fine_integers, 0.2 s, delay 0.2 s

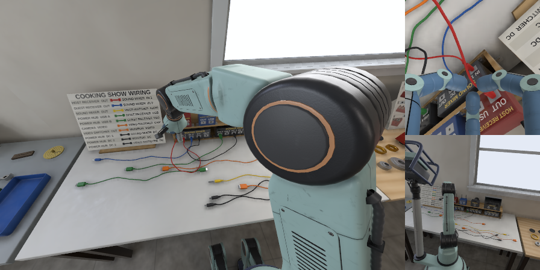R 525 256 154, 33 8 -94, 90 27 34, 14, tips 0 -16 133, 12 7 132, -12 8 133. Base. Head -8 45. Camera 60 198 596, 70 -10 -71, -14 -99 0
52496,25573,15436,17235,23192,3913,1409,0,-1603,13298,1248,733,13244,-1241,773,13267,0,0,0,-1394,7862

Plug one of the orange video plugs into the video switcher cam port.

49148,29852,13554,13878,26122,4124,1278,0,-1428,13261,1295,752,13213,-1281,828,13277,11,4,0,-1394,7878
